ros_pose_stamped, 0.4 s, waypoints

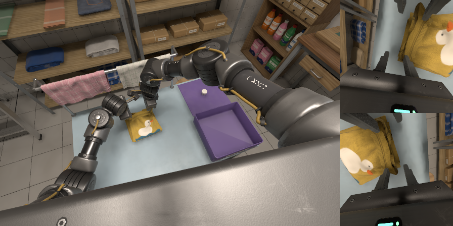R 586 10 83, 18 16 -97, 97 11 20, 39. L 576 117 83, 42 -7 -91, -90 -18 -40, 40. Base. Head -12 60. Camera 115 -14 787, 49 -10 -87, -21 -98 0
right_pose: {position: {x: 0.5864, y: 0.0102, z: 0.0832}, orientation: {x: 0.656, y: 0.745, z: 0.120, w: 0.015}}
right_gripper: {position: 0.0389}
left_pose: {position: {x: 0.5763, y: 0.1172, z: 0.0833}, orientation: {x: -0.745, y: 0.631, z: -0.185, w: 0.111}}
left_gripper: {position: 0.0398}
base: {forward: 0.0000, left: 0.0000, turn_left: 0.000}
head: {pan: -0.209, tilt: 1.047}

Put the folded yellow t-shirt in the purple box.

right_pose: {position: {x: 0.5492, y: 0.0009, z: 0.0882}, orientation: {x: 0.646, y: 0.754, z: 0.117, w: 0.010}}
right_gripper: {position: 0.0419}
left_pose: {position: {x: 0.5329, y: 0.1084, z: 0.0879}, orientation: {x: -0.756, y: 0.627, z: -0.166, w: 0.092}}
head: {pan: -0.212, tilt: 1.046}
